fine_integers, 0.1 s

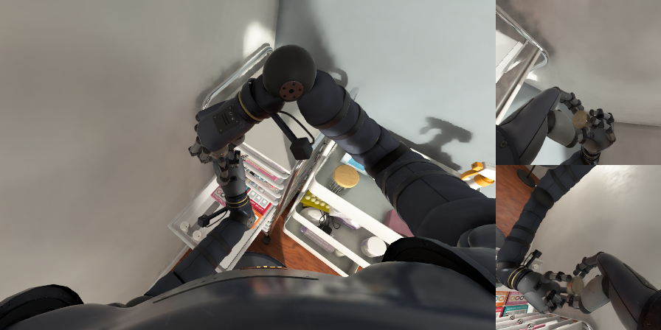R 373 22 1028, 29 12 -95, -32 95 2, 39, tips 16 19 124, 24 72 125, 6 74 126, -10 43 56, -22 42 51. L 378 24 1012, 0 0 100, -98 -21 0, 32, tips 15 -23 124, 24 -70 125, 6 -70 126, -10 -40 58, -21 -40 53. Camera 115 -8 1422, 48 -6 -88, -12 -99 0
37304,2243,102848,-4598,27860,1081,3929,1603,1862,12440,2391,7217,12542,633,7363,12576,-1025,4295,5559,-2199,4182,5094,37824,2373,101199,7,-34,17812,3155,1538,-2343,12399,2435,-6965,12536,597,-7030,12561,-953,-4038,5822,-2105,-3978,5298

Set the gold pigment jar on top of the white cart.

37310,2247,102846,-4605,27860,1077,4695,1535,1601,12438,2392,7736,12538,645,7792,12570,-1025,4145,5959,-2149,4032,5344,37823,2373,101219,-1,-36,17807,1613,1739,-5245,11403,2191,-5370,12105,575,-5403,11995,-1008,-4126,5667,-2059,-3959,5304
